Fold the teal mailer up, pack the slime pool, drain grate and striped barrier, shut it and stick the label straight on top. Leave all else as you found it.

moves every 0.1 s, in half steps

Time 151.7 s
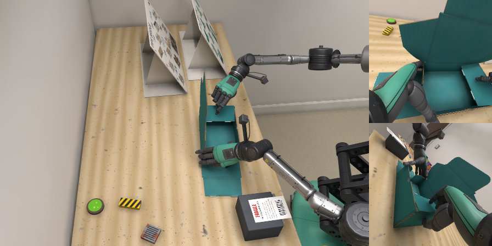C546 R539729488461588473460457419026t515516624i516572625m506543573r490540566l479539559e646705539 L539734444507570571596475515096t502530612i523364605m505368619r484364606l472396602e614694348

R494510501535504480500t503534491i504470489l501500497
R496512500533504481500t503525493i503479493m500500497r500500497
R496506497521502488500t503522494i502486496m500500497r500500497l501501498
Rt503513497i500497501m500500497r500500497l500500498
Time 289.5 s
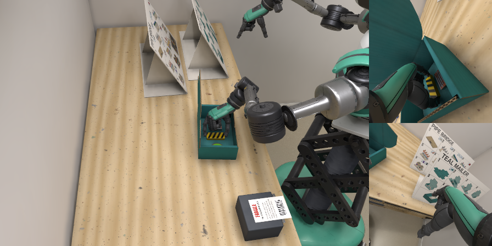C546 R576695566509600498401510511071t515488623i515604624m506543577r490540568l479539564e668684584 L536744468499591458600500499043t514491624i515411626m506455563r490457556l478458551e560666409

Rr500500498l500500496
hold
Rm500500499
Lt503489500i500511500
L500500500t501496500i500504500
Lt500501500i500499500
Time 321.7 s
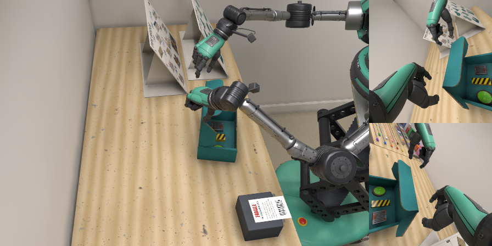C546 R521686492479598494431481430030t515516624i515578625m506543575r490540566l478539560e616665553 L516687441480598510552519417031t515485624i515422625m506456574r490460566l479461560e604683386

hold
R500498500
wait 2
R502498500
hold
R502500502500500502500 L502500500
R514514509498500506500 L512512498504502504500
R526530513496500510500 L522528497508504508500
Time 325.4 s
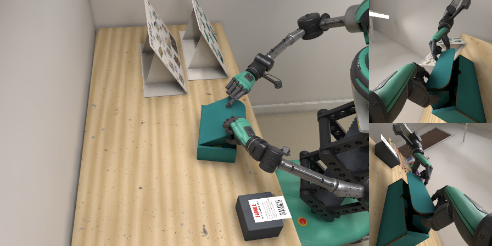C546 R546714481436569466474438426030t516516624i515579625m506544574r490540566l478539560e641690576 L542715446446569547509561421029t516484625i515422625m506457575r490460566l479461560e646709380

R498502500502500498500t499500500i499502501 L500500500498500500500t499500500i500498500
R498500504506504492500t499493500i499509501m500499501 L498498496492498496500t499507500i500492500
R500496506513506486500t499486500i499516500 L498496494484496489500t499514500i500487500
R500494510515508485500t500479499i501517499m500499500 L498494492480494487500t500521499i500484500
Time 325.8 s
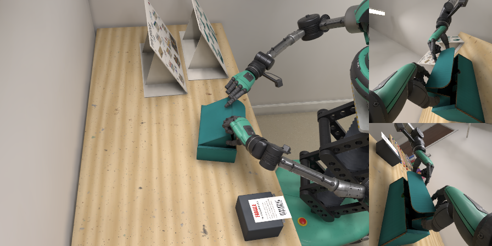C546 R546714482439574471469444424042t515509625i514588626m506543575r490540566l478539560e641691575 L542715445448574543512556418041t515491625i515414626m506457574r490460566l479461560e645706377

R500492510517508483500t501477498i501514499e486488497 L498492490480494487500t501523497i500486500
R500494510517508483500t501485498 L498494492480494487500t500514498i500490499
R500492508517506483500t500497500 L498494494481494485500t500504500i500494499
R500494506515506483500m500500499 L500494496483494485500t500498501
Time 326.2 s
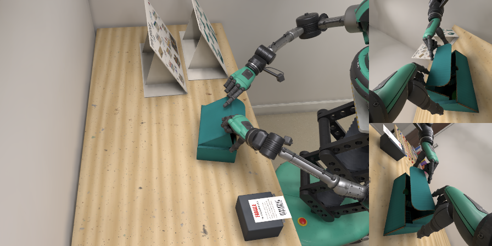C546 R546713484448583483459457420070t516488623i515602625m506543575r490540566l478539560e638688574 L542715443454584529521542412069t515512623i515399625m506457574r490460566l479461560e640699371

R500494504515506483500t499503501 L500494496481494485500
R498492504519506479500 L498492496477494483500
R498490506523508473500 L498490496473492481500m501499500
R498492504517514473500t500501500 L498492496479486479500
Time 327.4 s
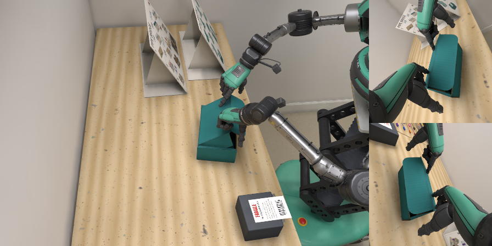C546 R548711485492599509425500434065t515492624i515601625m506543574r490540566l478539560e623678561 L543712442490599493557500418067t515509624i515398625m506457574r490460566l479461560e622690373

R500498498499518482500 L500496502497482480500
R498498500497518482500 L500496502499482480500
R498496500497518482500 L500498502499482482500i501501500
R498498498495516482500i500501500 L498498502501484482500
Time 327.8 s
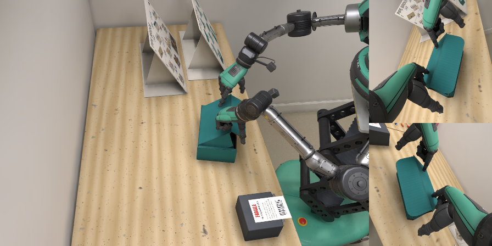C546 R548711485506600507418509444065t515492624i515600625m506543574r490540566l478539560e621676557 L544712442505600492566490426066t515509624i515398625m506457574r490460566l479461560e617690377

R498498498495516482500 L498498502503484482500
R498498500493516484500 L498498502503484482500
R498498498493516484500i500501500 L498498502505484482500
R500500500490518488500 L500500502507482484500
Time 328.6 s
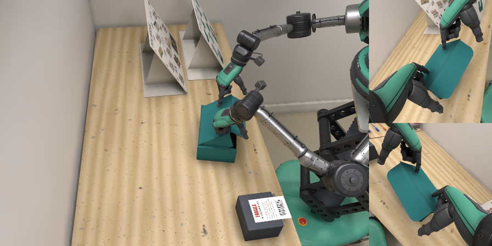C546 R548710483525596488409519463066t515492624i515602625m506543574r490540566l478539560e620677554 L544712443528596506579480442066t515509624i515399625m506457574r490460566l479461560e614691381

R502504498488520496500i499501500 L500504502512480490500i500505501
R502504498488520496500 L502504500512480492500i500506502
R500502496486518495500 L502504500510480492500i500507501
R500504496486518495500 L502504502510482492500i500507502
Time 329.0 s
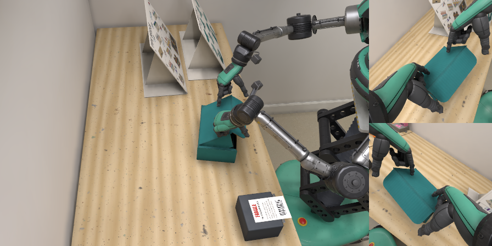C546 R548711483526593475405520474066t515492624i515602625m506543574r490540566l478539560e622680556 L545712444532593518586480452064t515509624i515403626m506457574r490460566l479461560e616693381

R500504496488520498500 L500504504512482494500i500506501
R498502496488520498500 L500504504512482494500
R498504494486520497500 L500506504510480494500
R496504492484524499500 L500508508512474494500
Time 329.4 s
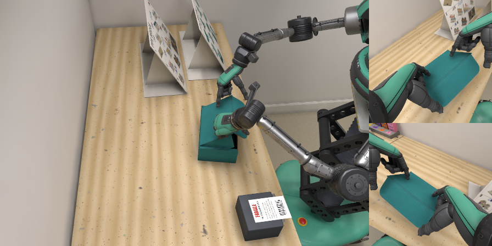C546 R548712481524590463403520486066t515492624i515602625m506543574r490540566l478539560e624683557 L544713445532590530591480462062t515509624i516408627m506457574r490460566l479461560e619695380

R496506492482532501500 L500510510516468495500
R496508490482534501500 L500510512518466495500i499501500
R496508490486532501500 L500510510516470497500
R496504494492520502500 L500506508508480498500i499500500
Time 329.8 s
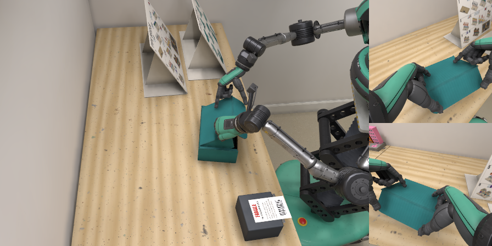C546 R547713479514585448402519506066t515492624i515602625m506543574r490540566l478539560e627688558 L544714448526584548596481482061t515509624i515409627m506457574r490460566l479461560e624699380

L500504504
hold
hold
hold
Li501499500
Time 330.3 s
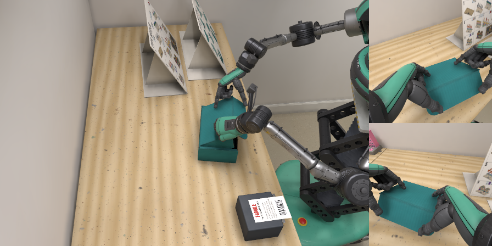C546 R546713479512584447402519509066t515492624i515602625m506543574r490540566l478539560e627689558 L543714448524584549597481485061t515509624i515409627m506457574r490460566l479461560e625700380

R500502500500500504500t500507501i501492501 L500504500502500504500t500493501i500502500
R498504500502500510500t500513501i501487501 L498506500502502510500t500487501i500506499
R498508500503498514500t500513500i500487500 L498508502499502514500t500487500i500505499
R498508500503498516500t500507500i500494500 L498508502499502516500t500490500i500499499
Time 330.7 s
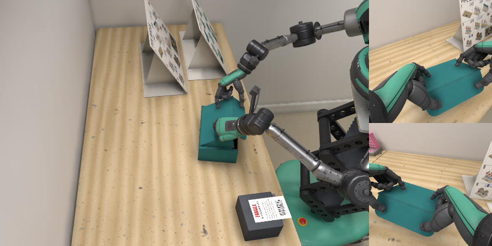C546 R546715479506585448401512509047t515505625i515590625m506543574r490540566l478539560e628690559 L543715448518585549598488484049t515498625i515412626m506457574r490460566l479461560e627700379

R498506498503498516500t500507500i500491500m500501499l501500499e510504510 L498508502499500516500t500504500i500502500
R498508500503500518500t501522498i502476498m500500497r500500498l501500497 L496508500501500518500t500495501i500505500m500500499r500500499l500500499
R496508500503500518500t502533495i503466495m500500497r500500497 L496508500501500520500m500500498r500499498l500500498
R496510500503500518500t501524497i501477497m500500497 L496508502501500518500t500492500i500504500m500500497
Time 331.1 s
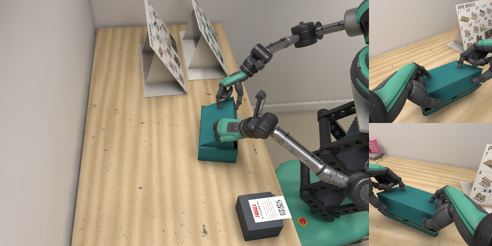C546 R544715479494587450400498509025t516519624i517575625m506543571r490540563l479539557e631691561 L542717448507587550599501484043t515494625i515416626m506457573r490460565l478461558e631702378

R496510500503498516500t500510499i500490499m500500497r500500497l500500498 L496504502501502516500t500493500i500505500r500499498l501500498
R498512500502498512500t500499500i499499500m500500497r500500497l500500498 L496504500501502516500t500493499i500507499m500500498r500500498
R498510500502500508500t500494501i500505501m500500497l500500498 L496502500502500512500t500502499i500496499m500500503r500501502l500500502
Rt500507499i500495499m500500497r500500497l501501498 L498502500t500504499r500500502l500500502
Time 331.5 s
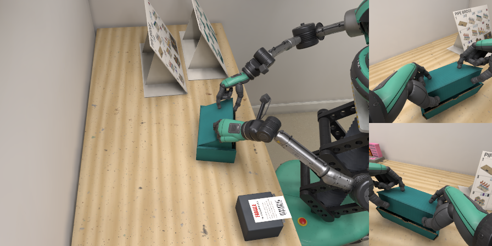C546 R544717479486587452401489508029t516516625i516576626m506543568r491540560l479539555e633693562 L541718449499586550598511483038t515490624i515418625m506457573r490460565l479461558e635703378

Rt499507499i499494499m500500497l500501498 Lr500500502
R500500500500500500500i499494499m500501498r499501499 Ll500500501
Rm500501500r499502500
hold
Rm500500501l500500501
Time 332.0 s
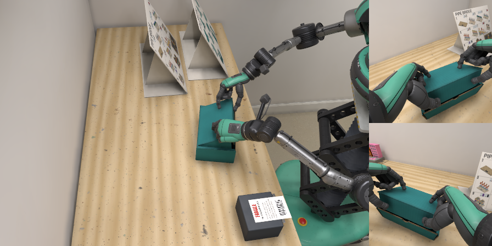C546 R544716479486587452401488508028t515517624i515576625m506544566r490542559l478541554e633693562 L541718449499586551598511484043t515493624i515414625m506457574r490460566l478461560e635704378

hold
R498502502t499505500i500495500m500500501r500500501
R496506502500500500500t499504500i500496500m500500502l501500501 L498502502500500504500
R494510504500498504500t499504500i500497500m500499503r500499502l501499502 L496504502500502508500
R494512504t499504500r500499502
Rm500500503r500499502l500499502
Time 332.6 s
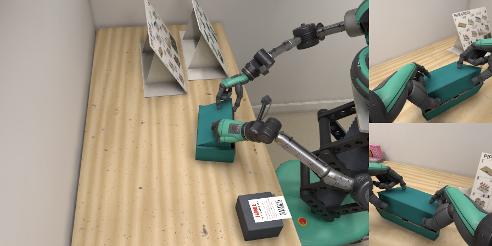C546 R543717479484586452401486507029t515515625i515575626m506543569r490541561l479540556e634694562 L540719449496586550597514483043t515493624i515414625m506457574r490460566l478461560e636704378

R500510500500500506500t500504500r500500502 L502506500502500508500
R506516498501500514500m500500502r500500502l500500502 L506512500503500516500
R510520496501500518500 L510516500503500520500
R510520496501500520500i500498499m500500501r500500501 L510516500503500520500
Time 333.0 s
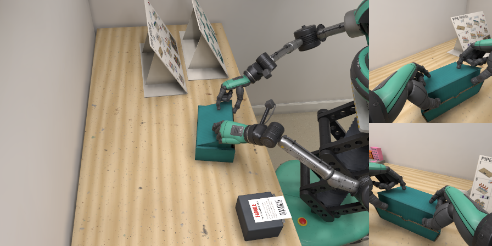C546 R543720479477585452403478507030t515515625i515575626m506543571r490541564l478539558e637697563 L541720449489585552596523483043t515493624i515414625m506457574r490460566l478461560e641706377

R508520498499500520500m500500501r500500501 L506518498503500518500
R504518498499498516500t501503499i500498500 L506516500503502516500
R502514498500498512500m500500501 L504512500504502512500
R502510498502500508500l501500501 L502506500
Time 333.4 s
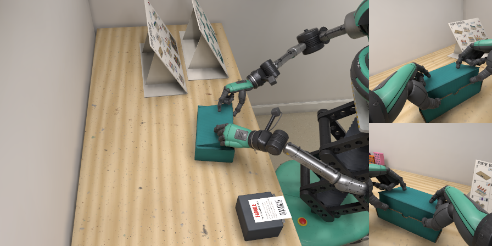C546 R544722479468582452406467506029t515516624i515576626m506543572r490541564l478539558e641701563 L542724449479582554592535483043t515493624i515414625m506457574r490460566l478461560e647707377

Rt500503500 L500504500502500504500
R500504498500500502500
hold
hold
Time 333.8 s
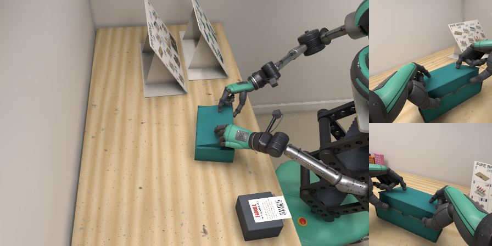C546 R545723479466581453407464506029t515516625i515576626m506544573r490541565l479539559e642702563 L542724449478581554592536483043t516493624i515414625m506457574r490460566l478461560e648707377

hold
Lt499499500
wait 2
Lt499500501
hold
L498502498
Lt499499500
R500502500500500498500t500502500i500498500 Lt499502500i500497501
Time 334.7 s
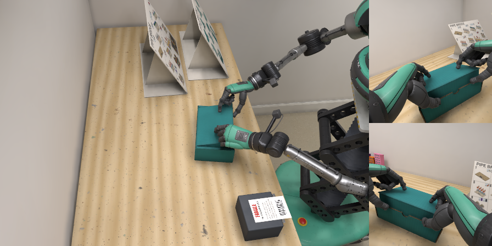C546 R545723479466581453407464506029t515516625i515577626m506544573r490541565l479539559e642702563 L542724449478581555592536483043t516493625i515414625m506457574r490460566l478461560e648707377

R500502500498500488500t500501500i500499500 L500500502496500490500t499507499i500493500
R500504502497500476500t500499500i500501500 L502498502495498480500t499508499
R502506504497500468500t500498500 L504496502493498472500
R506504502499500466500t500497500i500502500e472470503 L504498500495498468500t500502500
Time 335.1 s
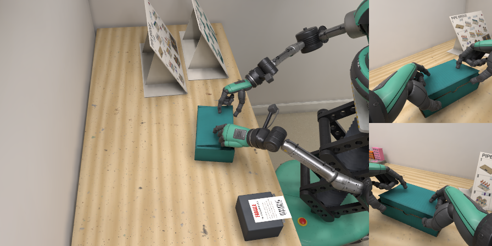C546 R545724479480585451402480507031t515515625i516579626m506544573r490541565l479539559e639699563 L543724449490585551596521483053t515500624i515407625m506457574r490460566l478461560e644706377

R508504502499500470500t500497500i499502500 L504500500497498470500
R506504500499500476500t500495500i499503500 L504504498497498476500
R504508500499500478500t500494500i499505500m500500501r500500501 L504508500497500480500
R502506500499500480500i499505499 L500506500499500482500
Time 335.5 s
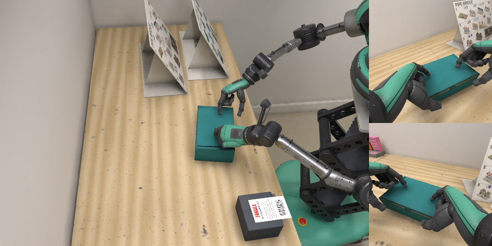C546 R547725479495586450400498507040t515510625i515585626m506544573r490541565l479539559e635695563 L544725449505587550599504484053t515500624i515407625m506457574r490460566l478461560e638705378

R500506502499500484500m500500501l500500501 L498506500499500484500
R498506502499500486500 L498506500499500486500
R498510502 L500508500
R498512502i499500500 L500510500t500499500
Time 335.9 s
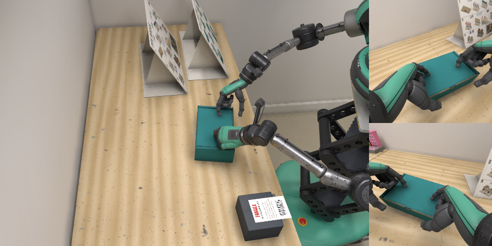C546 R547725479501586449400505506042t515508625i515586625m506544574r490541566l479539560e633694561 L544726449511586549599496484053t515500624i516407625m506457574r490460566l478461560e635704379

R500512500 L500510500
Li499499501
Ri499500500
Ri499499500
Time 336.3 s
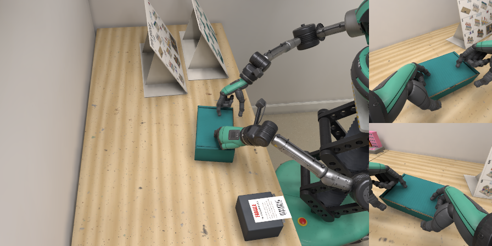C546 R547726479500586449400504506042t515508625i515587625m506544574r490541566l479539560e633694561 L544726448510586550599498484052t515499624i516408626m506457574r490460566l478461560e635704379

R500508500i499497500 L500508502t501498500i499500500
R500482500t500504500i499494501 L500488502t500492500i499506499
R498446502e484476507 L500462502t500488500i499509499
R501426522502498498500i500495500 L498442502t500488500i500510500
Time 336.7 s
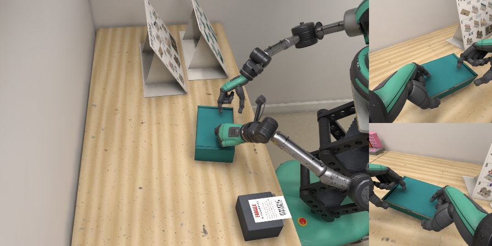C546 R547719480501586449400505506037t515511625i515581626m506544574r490541566l479539560e632692562 L544722449511586549599496484040t515490624i515415625m506457574r490460566l478461560e634704378

R510436552506494500500t500503500i500496500 L500444500t500489500i500511500
R517460579510490502500t500503500i500495500 L502458500t500490500i500512500
R520478597512488502500t500503500i500495500 L502474500t500491500i500511500
R520488605512488502500t500504500i500494500 L500486500t501495499i501507499m500500499l501500499
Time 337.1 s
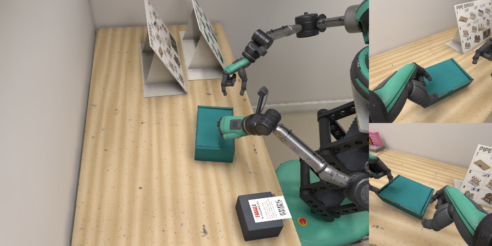C546 R551712497503590456400503500031t515514625i515576626m506544574r490541566l479539560e636687572 L544714449511586549599496484021t515479624i515428625m506457574r490460566l478461560e631701378

R520492607512486500500t500504500i500494500 L498494500t500502500i500501500m500499500l501500500
R520492607512486500500t500504500i500494500e548470560 L500498500t500499500i500501500
R522492607514486503500t500505500i500493500e548468556 Lt501489498i501512498m500500499r500500499l500500499
R522490607514486503500t500505500i500493500 Lt500499500i500501500m500500501r500500501l499500500
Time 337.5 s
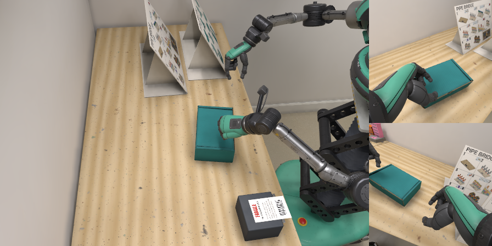C546 R555710520504594465400501491022t515519625i515568626m506543574r490541566l479539560e646681585 L544713449511586549599496484013t516473623i516435624m506457573r490460565l479461559e631701378

R522494605512488502500t500505500i500493500 Lt500495499i500504499m501500500r499500500l499500500
R518492597510488502500t500505500i500493500 Lt499504501i499494501m500500501r500500501l500500501
R517494583510490500500t500505500i501493500
R514496561508492500500t500506500i501493500
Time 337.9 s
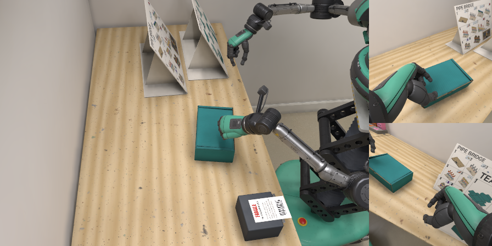C546 R559709539505596473401500483011t515525625i516560626m506544574r490541566l479539560e655677593 L544714449512586549599496484018t515476624i515430625m506457574r490460566l478461560e631701378

R509498538506496500500t500506500
R503498520t500506500
R502498510t500506500
R502500504500498500500t500506500
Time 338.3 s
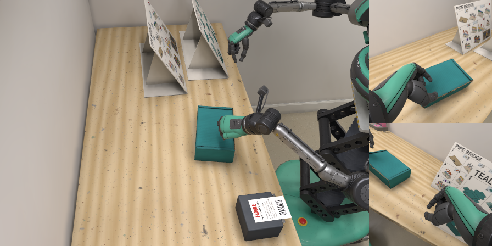C546 R560708543505597475402501482002t515532625i516556626m506544574r490541566l479539560e658676595 L544714449512586549599496484018t515476624i515430625m506457574r490460566l479461560e631701378

Rt500506500
hold
hold
hold
B499499505
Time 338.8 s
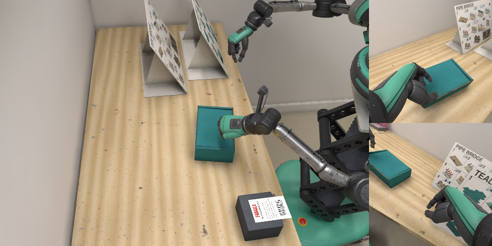C546 R560709543505597475402500481000t515537625i516556626m506544574r490541566l479539560e658676595 L544714449511586549599496484018t515476624i515430625m506457574r490460566l479461560e631701378

B498497516
B497494531
B495491544
B494489555
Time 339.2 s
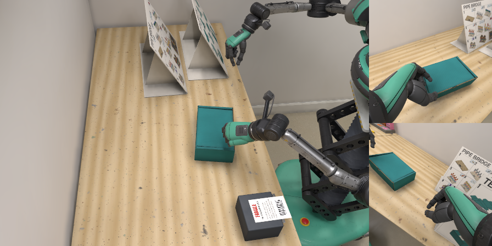C546 R556709535507597475404500474000t515537625i516556626m506544574r490541566l479539560e650676594 L548714440508586550600496491018t515476624i515430625m506457574r490460566l479461560e640701376

B493487564
B493486572
B492485576
B492485578
